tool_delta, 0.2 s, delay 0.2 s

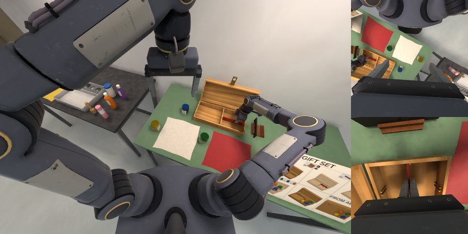R 463 746 481, 1 100 0, -38 0 -93, 4. L -6 249 265, 0 100 0, -100 0 0, 110. Base. Head 0 55. Camera 789, 0 82 57, 100 0 0

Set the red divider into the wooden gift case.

R500500500500500500513 L500500500500500500500 B500500500
